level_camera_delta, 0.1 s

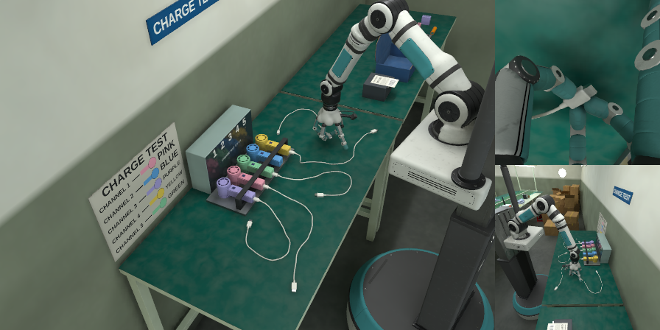R 263 1192 1542, 0 100 0, -95 0 -32, 15, tips 0 -16 132, 98 -32 141, 9 13 132, -9 13 132, -100 -32 140. Base. Camera 1218, -5 65 76, 100 7 0

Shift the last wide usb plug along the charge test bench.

R500500501500499500485t500503498i504498496m499497498r501498499l501500501 B500500500
